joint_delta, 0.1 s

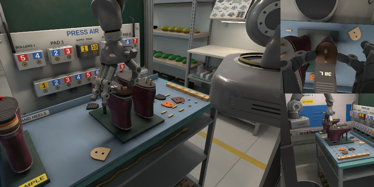R joints 7 26 17 121 -24 48 -65, 476 56 212, -11 -2 -99, 33 94 -6, 49, tips 0 -39 162, 30 95 176, 0 33 160, -30 106 172. Torso joints 849. Base. Camera 108 547 479, 47 -78 -42, -86 -51 -2

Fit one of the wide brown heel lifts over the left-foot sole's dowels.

R499508499496499500501485t500517493i500501500m500476489r500502498
